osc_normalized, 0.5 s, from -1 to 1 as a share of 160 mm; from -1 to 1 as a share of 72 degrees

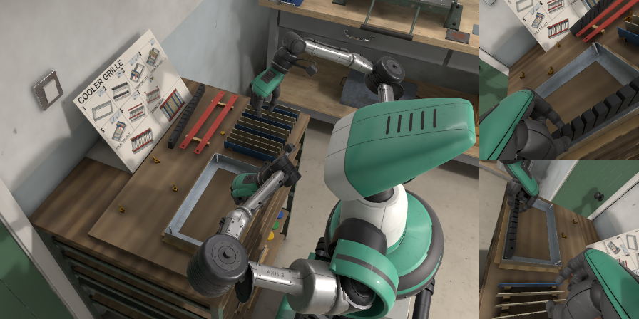R 433 -265 195, -1 0 -100, 49 87 0, 16, tips 15 26 124, 15 69 126, 6 44 74, -10 40 66, -21 39 60. L 378 4 96, -1 0 -100, -100 -2 1, 4, tips 15 -33 124, 16 -58 125, 7 -45 63, -10 -43 56, -22 -42 51. Base. Camera 121 662 1080, 26 -60 -75, -91 -40 1

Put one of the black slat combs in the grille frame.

[0.000, 0.000, 0.000, 0.000, 0.000, 0.000, 0.68, 0.000, 0.000, 0.000, 0.000, 0.000, 0.000, 0.000, 0.000, 0.000, 0.000, 0.000, 0.000, 0.000, 0.000, 0.000, 0.003, 0.001, -0.141, 0.000, 0.000, 0.000, 1.00, 0.000, 0.000, 0.000, 0.000, 0.000, 0.000, 0.000, 0.000, 0.000, 0.000, 0.000, 0.000, 0.000, 0.000, 0.000, 0.000, 0.000, 0.000]
